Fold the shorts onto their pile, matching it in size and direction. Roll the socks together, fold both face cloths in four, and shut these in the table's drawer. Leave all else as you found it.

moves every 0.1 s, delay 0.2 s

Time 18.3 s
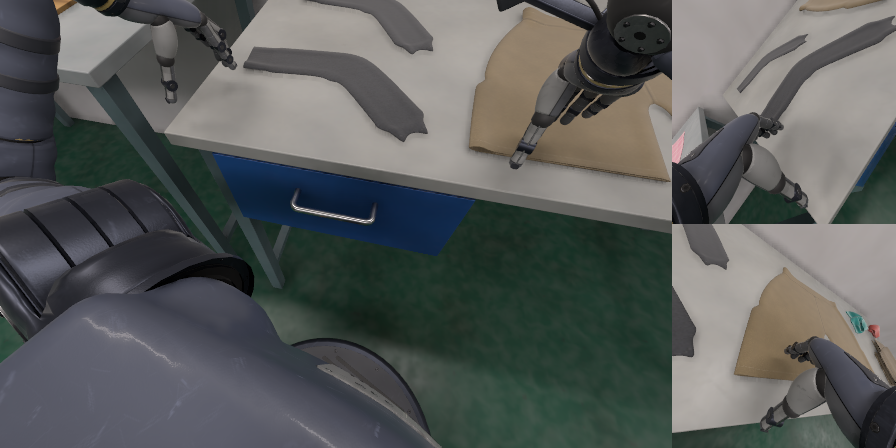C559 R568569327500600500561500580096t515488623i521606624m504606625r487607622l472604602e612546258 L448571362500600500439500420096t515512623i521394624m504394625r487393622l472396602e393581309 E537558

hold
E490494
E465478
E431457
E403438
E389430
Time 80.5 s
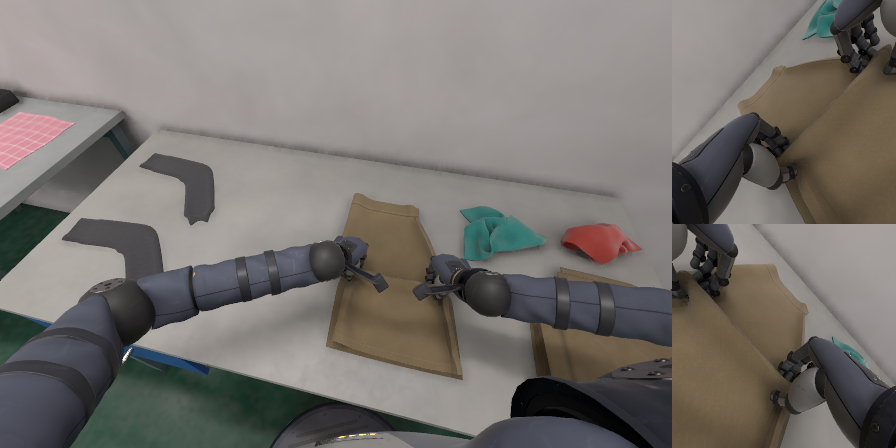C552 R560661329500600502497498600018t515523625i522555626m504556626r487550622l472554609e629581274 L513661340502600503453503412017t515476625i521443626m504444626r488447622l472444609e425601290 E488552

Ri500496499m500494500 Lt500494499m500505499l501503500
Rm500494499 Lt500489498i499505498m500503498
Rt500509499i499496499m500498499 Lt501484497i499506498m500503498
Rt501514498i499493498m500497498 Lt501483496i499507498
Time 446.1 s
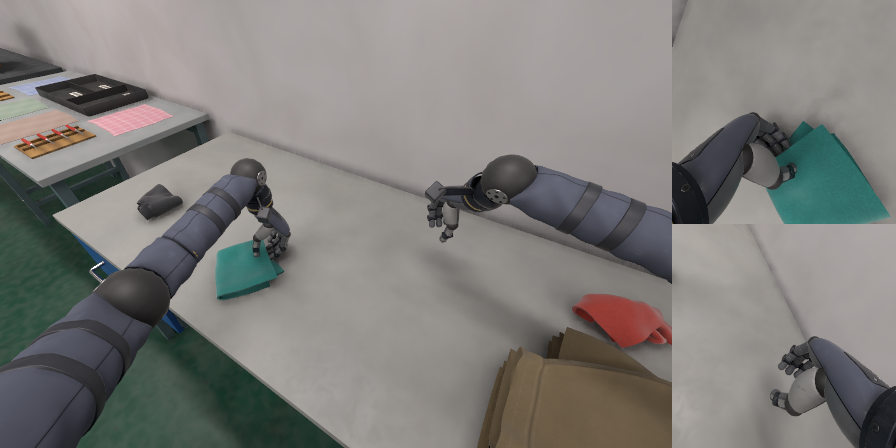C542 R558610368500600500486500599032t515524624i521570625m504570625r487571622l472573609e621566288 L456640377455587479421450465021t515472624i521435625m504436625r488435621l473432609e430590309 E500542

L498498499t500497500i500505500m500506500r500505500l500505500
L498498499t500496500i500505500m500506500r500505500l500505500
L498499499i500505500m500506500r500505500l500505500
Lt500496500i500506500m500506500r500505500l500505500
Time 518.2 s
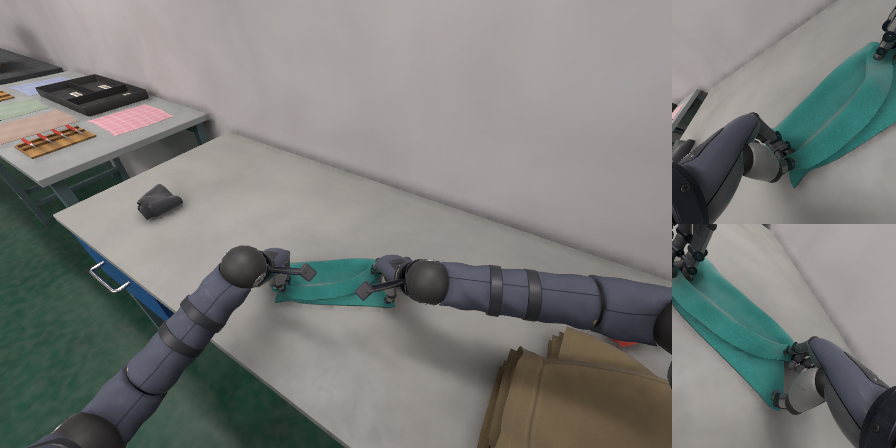C542 R529643352498600508479491597054t513524624i522603625m504581626r487583622l471589609e610580295 L471643356501600503490503401001t515465625i522448626m504449625r487453622l472451610e417623274 E500542

R501492499r500499500e501492502
R500486501
R499485504498501499500i500498500
R498486507497501499500
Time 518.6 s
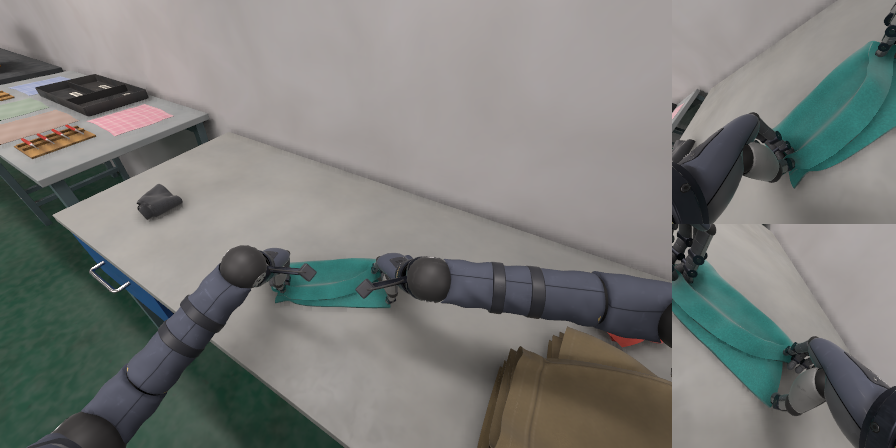C542 R530642351498600508479492598057t512520625i522602625m504581625r488581621l471587609e610579295 L471643355501600503490503401001t515465625i522448626m504449625r487453622l472451610e417623273 E500542

R500504499501499500500i500498500 L500500500
Ri499494501 L500500500
Ri499493501
hold
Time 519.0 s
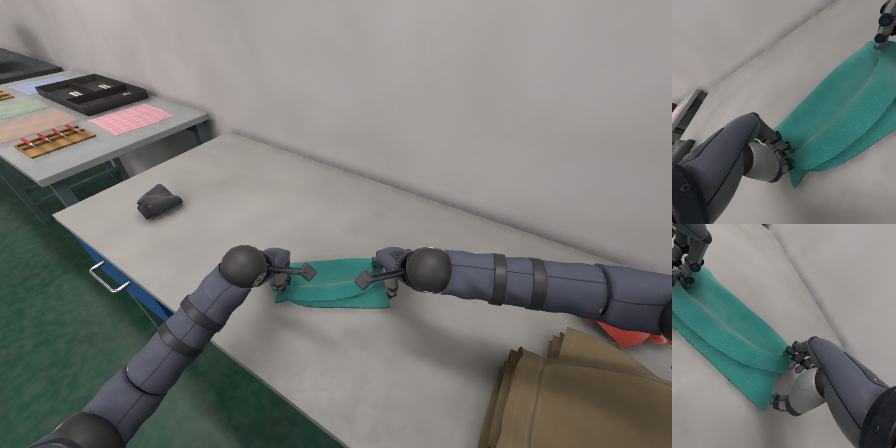C542 R530638352499600507480493598056t512519625i522600626m504581625r488581622l471587609e610577296 L471642355501600503490503401001t515465625i522448626m504449625r487453622l472451610e417623273 E500542

Ri500496500
Ri500496500
Ri500496500
Ri500496500
Ri500497500
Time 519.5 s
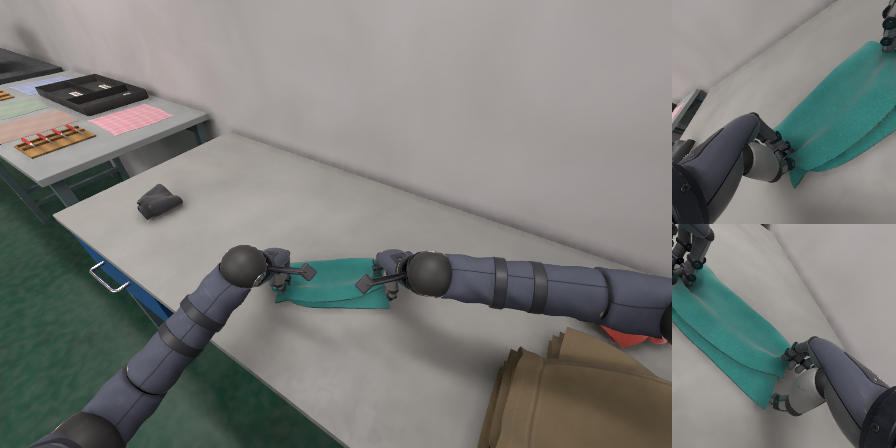C542 R530639352499600508479492598051t512519625i521590627m504581625r488581622l471587609e610578295 L471642355501600503490503401001t515465625i522448626m504449625r487453622l472451610e417623273 E500542

Ri500497500
Ri500497500
R500499500t503499500i500502499m500495500r500495500l501495500
R499497501500501501500i500494499
R498494503501502501500i500493499l501496500
R496493506502502501500i500490500l500496500
R495493509502502501500t501505499i500502500m500498500r500498500l500495500
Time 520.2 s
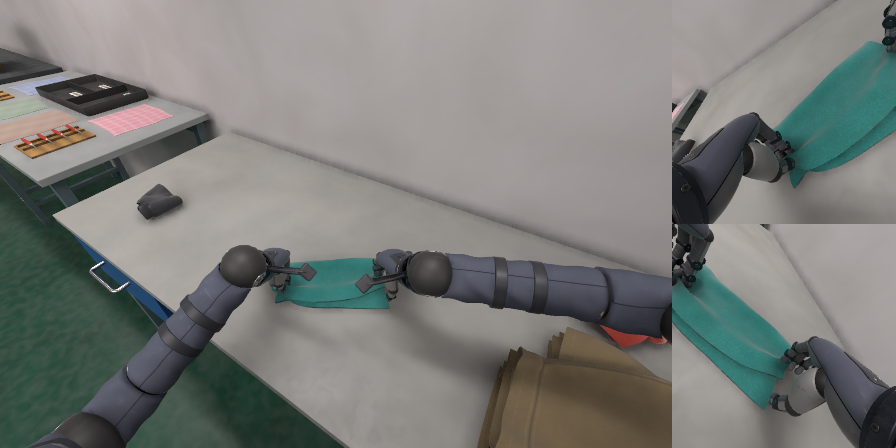C542 R530639352498600508480492598048t514518625i521585626m504577625r488577622l472583609e610578295 L471642355501600503490503401001t515465625i522448626m504449625r487453622l472451610e417623273 E500542

R494496511t501511498i500501500m500496499r500498500l500495500
R492499511t500499500i500497500m501500500r500500499l500499500
R492501512m500501500r500501500
R492502512
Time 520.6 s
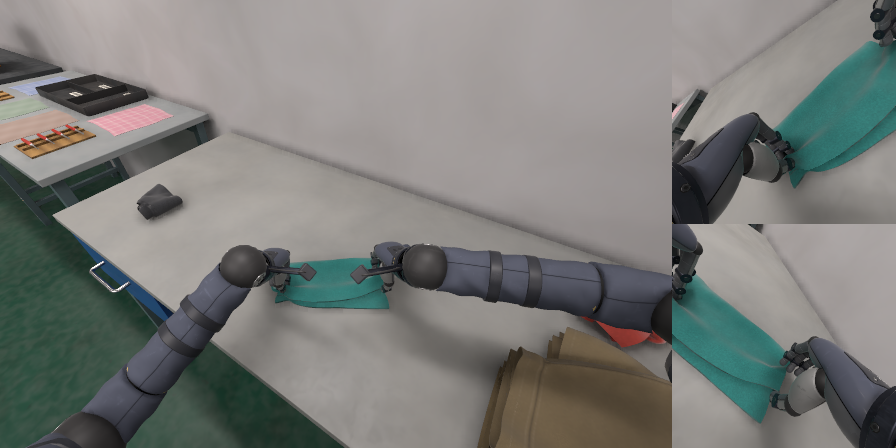C542 R528636355497599510483490598042t515521624i521580626m504575625r488575622l472578609e608578297 L471642355501600503490503401001t515465625i522448626m504450625r487453622l472451610e417623273 E500542

R494502509
R496502506
hold
R499500500
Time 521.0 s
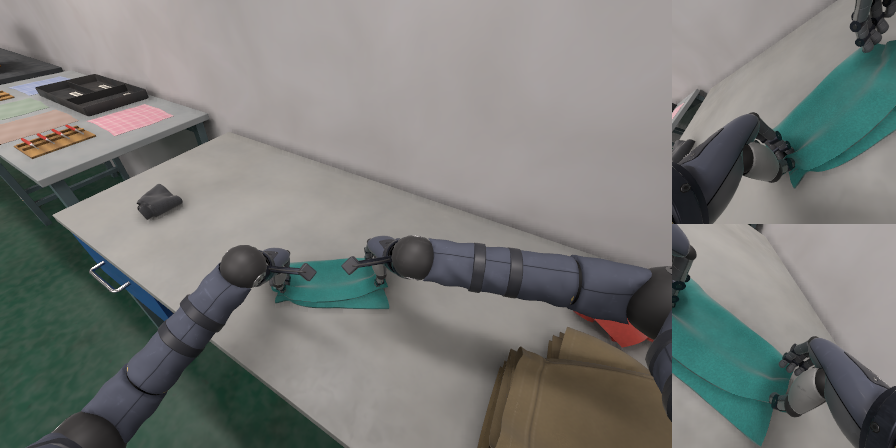C542 R524637360498599510483490598041t515519625i521575626m504575625r488576622l472578609e604578300 L471642355501600503490503401001t515465625i522448626m504450625r487453622l472451610e417623273 E500542

hold
hold
hold
hold
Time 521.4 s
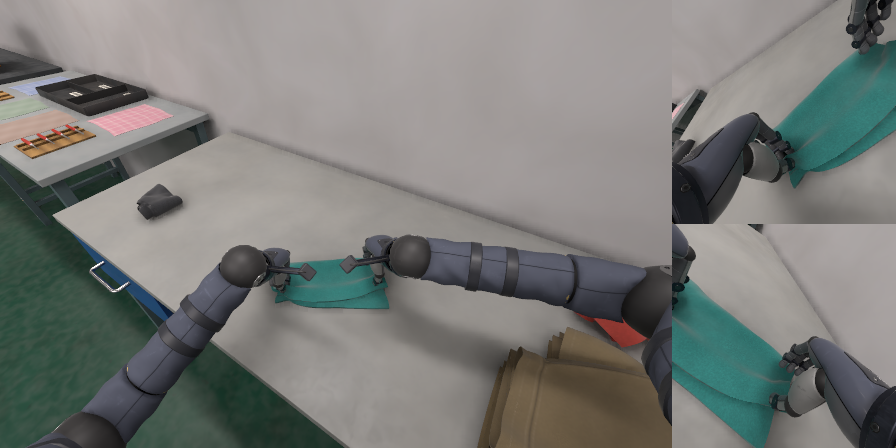C542 R524637361497599510483490598042t515519625i521575626m504575625r488576622l472578609e603579300 L471642355501600503490503401001t515465625i522448626m504450625r487453622l472451610e417623273 E500542

hold
R501500500
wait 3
R500502500e499496502
R500504500e499499501
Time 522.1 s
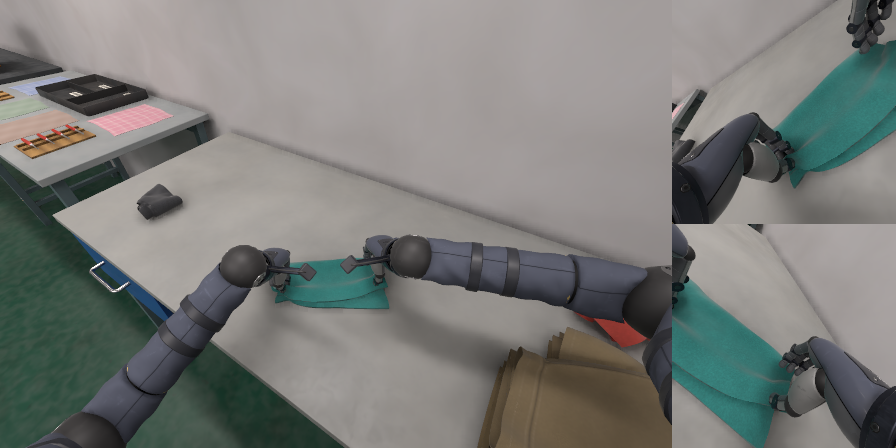C542 R524637361497599510483490598042t515519625i521575626m504575625r488576622l472578609e603579300 L471642355501600503490503401001t515465625i522448626m504450625r487453622l472451610e417623273 E500542

R499506500e498503500
R499508500
R500508500500500499500
R500508500
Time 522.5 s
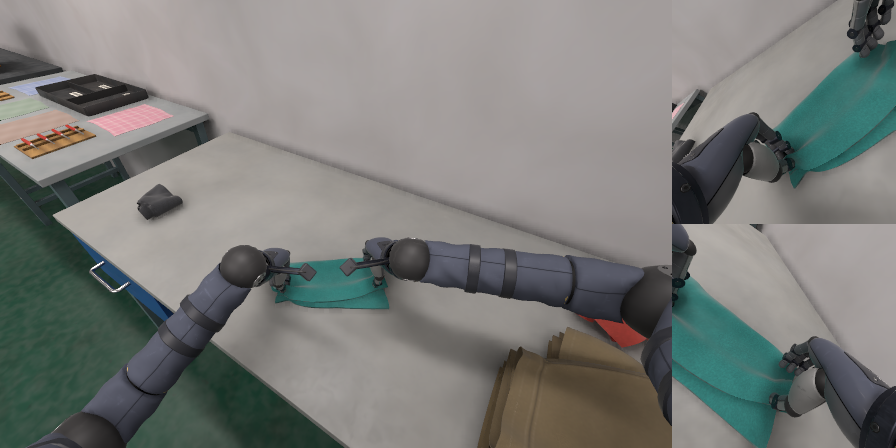C542 R524639361497599510483490598042t515519625i521575626m504575625r488576622l472578609e603579300 L471643355501600503490503401001t515465625i522448626m504450625r487453622l472451610e417623273 E500542

R499506500
R499504500
R500502500
hold
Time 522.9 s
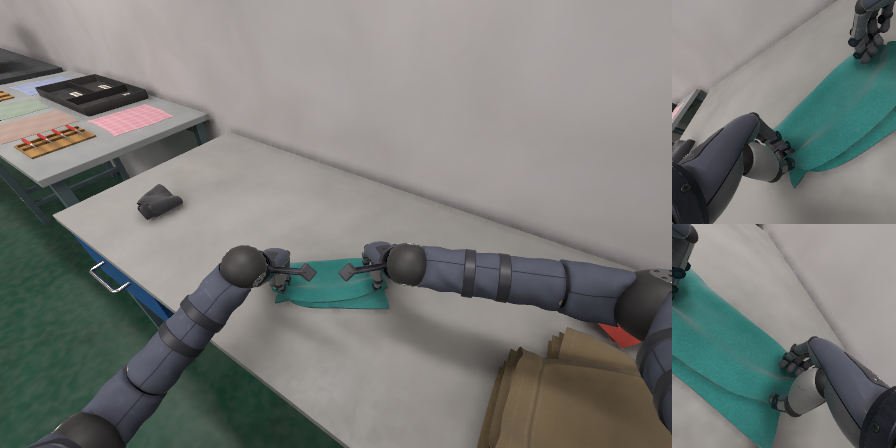C542 R523642361498599510483490598042t515519625i521575626m504575625r488576622l472578609e602580300 L471643355501600503490503401001t515465625i522448626m504450625r487453622l472451610e417623273 E500542

R500501500
hold
Rt501505500i500494500m500496500r500495500l500497500
R500501501501500500500m500495500l500496500
R500502501t500505500i500493500m500495500r500495500l500496500
Rt500505500i500493500m500495500r500495500l500496500
Rt500505500i500493500m500495500r500495500l500495500
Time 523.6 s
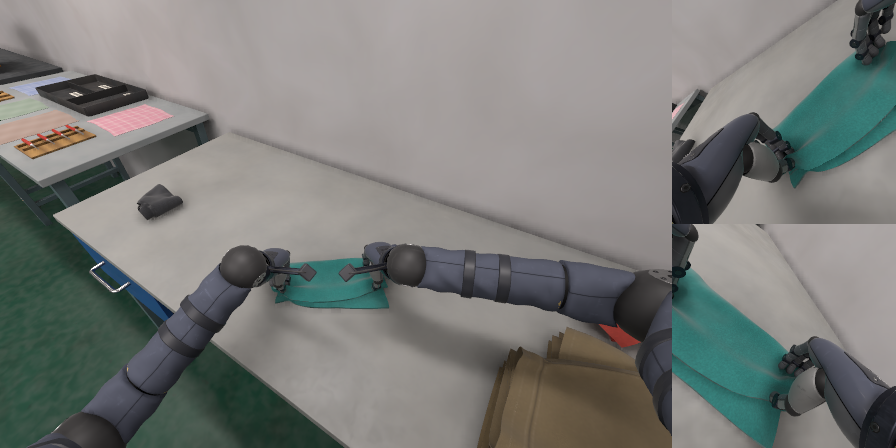C542 R524642361498599510483490598035t515521625i521571626m504572625r488572622l472575609e602581300 L471643355501600503490503401001t515465625i522448626m504450625r487453622l472451610e417623273 E500542

R500501501t500505500i500493500m500495500r500495500l500495500
Rt500505499i500493499m500495500r500495500l500495500
Rt500506499i500493499m500495500r500495500l500495500
Rt500505500i500493500m500495500r500494500l500494500
